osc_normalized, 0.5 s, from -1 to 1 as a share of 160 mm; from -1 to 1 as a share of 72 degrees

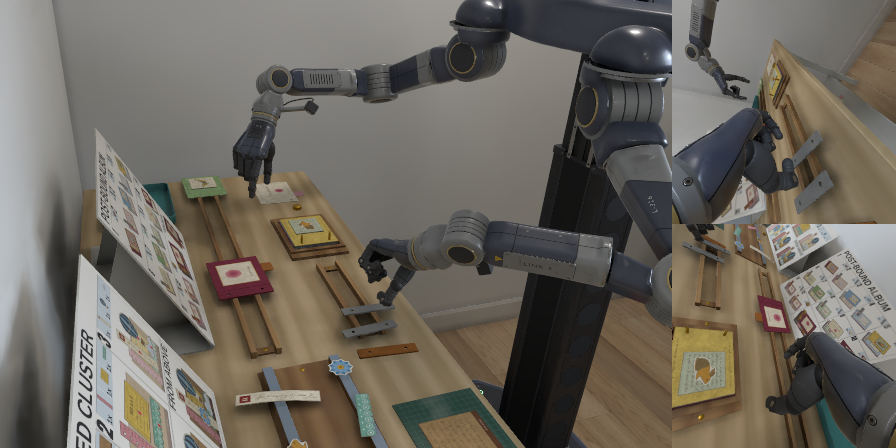R 540 -295 116, 2 0 -100, 59 81 1, 46, tips 15 6 124, 15 88 125, 6 44 74, -10 40 66, -21 39 59. L 423 89 53, 50 -14 -85, 5 99 -13, 20, tips 17 -23 107, 17 -71 108, 6 -44 74, -10 -40 66, -21 -39 59. Base. Camera 815 923 639, -32 -84 -44, -94 33 4

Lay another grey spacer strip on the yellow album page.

[0.231, -0.138, 0.130, -0.009, -0.021, 0.191, 0.04, 0.000, 0.000, 0.000, 0.000, 0.000, 0.000, 0.000, 0.000, 0.000, 0.000, 0.000, 0.000, 0.000, 0.000, 0.000, 0.000, 0.000, 0.000, 0.000, 0.000, 0.000, 0.60, 0.000, 0.000, 0.000, 0.000, 0.000, 0.000, 0.000, 0.000, 0.000, 0.000, 0.000, 0.000, 0.000, 0.000, 0.000, 0.000, 0.000, 0.000]
